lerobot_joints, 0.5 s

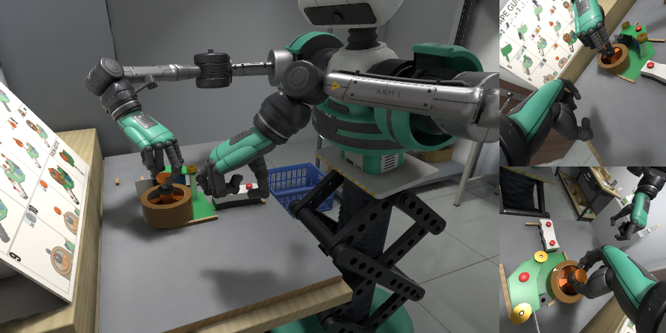R joints 99 12 -81 53 122 -95 -86, 536 9 130, 0 0 -100, -65 76 0, 27, tips 15 27 125, 25 68 126, 7 69 126, -10 40 66, -21 39 60. L joints 142 77 -122 133 81 -60 36, 443 199 154, 1 0 -100, -92 39 -1, 26, tips 16 -19 107, 17 -75 107, 7 -44 74, -10 -41 66, -21 -39 59. Torso joints 212. Base. Camera 587 643 440, -33 -84 -43, -93 36 -1
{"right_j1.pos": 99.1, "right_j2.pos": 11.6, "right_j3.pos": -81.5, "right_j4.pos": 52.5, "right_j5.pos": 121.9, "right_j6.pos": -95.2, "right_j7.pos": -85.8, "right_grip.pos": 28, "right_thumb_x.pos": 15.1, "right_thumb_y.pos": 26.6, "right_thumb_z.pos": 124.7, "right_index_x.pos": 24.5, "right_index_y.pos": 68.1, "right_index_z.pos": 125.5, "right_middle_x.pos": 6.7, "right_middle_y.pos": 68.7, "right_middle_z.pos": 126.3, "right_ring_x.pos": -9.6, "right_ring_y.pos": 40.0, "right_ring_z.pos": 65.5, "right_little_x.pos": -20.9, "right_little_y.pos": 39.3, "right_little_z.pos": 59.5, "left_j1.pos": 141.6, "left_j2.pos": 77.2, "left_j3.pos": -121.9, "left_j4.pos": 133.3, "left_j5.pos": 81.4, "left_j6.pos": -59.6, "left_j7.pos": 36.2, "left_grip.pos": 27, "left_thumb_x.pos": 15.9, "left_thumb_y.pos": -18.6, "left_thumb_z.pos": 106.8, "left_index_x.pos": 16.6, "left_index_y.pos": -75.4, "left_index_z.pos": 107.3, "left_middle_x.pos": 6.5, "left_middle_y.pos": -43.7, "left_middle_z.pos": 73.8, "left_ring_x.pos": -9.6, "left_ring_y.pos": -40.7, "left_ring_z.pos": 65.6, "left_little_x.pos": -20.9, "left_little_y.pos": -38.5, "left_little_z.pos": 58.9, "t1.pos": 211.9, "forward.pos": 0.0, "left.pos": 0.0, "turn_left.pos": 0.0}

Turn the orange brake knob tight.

{"right_j1.pos": 99.2, "right_j2.pos": 26.0, "right_j3.pos": -83.4, "right_j4.pos": 75.5, "right_j5.pos": 116.9, "right_j6.pos": -72.5, "right_j7.pos": -52.0, "right_grip.pos": 11, "right_thumb_x.pos": 17.0, "right_thumb_y.pos": 41.1, "right_thumb_z.pos": 120.0, "right_index_x.pos": 22.7, "right_index_y.pos": 62.3, "right_index_z.pos": 123.2, "right_middle_x.pos": 6.1, "right_middle_y.pos": 61.7, "right_middle_z.pos": 122.0, "right_ring_x.pos": -9.5, "right_ring_y.pos": 40.0, "right_ring_z.pos": 61.5, "right_little_x.pos": -21.0, "right_little_y.pos": 39.3, "right_little_z.pos": 56.5, "left_j1.pos": 141.7, "left_j2.pos": 77.2, "left_j3.pos": -121.9, "left_j4.pos": 133.4, "left_j5.pos": 81.5, "left_j6.pos": -59.6, "left_j7.pos": 36.2, "left_grip.pos": 27, "left_thumb_x.pos": 16.5, "left_thumb_y.pos": -18.4, "left_thumb_z.pos": 105.9, "left_index_x.pos": 16.6, "left_index_y.pos": -75.4, "left_index_z.pos": 107.2, "left_middle_x.pos": 6.6, "left_middle_y.pos": -43.8, "left_middle_z.pos": 73.5, "left_ring_x.pos": -9.6, "left_ring_y.pos": -40.7, "left_ring_z.pos": 65.5, "left_little_x.pos": -21.4, "left_little_y.pos": -38.6, "left_little_z.pos": 58.2, "t1.pos": 211.6, "forward.pos": -0.1, "left.pos": 0.0, "turn_left.pos": 0.0}
